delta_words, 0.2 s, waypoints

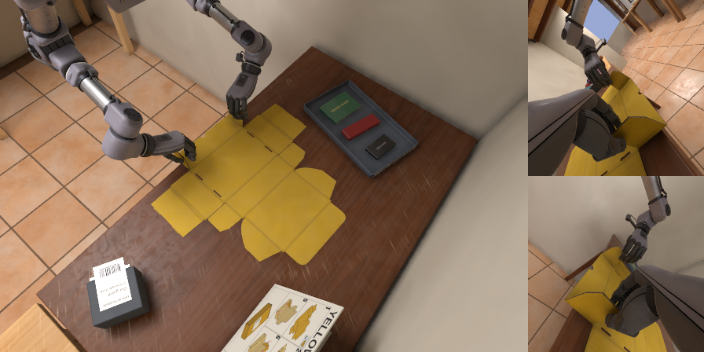R -209 902 562, 35 93 -9, 69 -19 69, 12, tips 15 32 124, 22 60 125, 5 60 125, -12 60 122, -31 60 110. L -42 903 742, 11 94 -34, 64 19 74, 12, tips 15 -33 124, 22 -59 126, 5 -60 125, -12 -60 122, -31 -60 110. Base. Camera 1769, 4 87 48, 100 -5 0

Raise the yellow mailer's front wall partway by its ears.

R close 8t500505500i500495500m500495500r500494500l501494500 L close 8t500496500i499506500m500505500r500505500l501506500
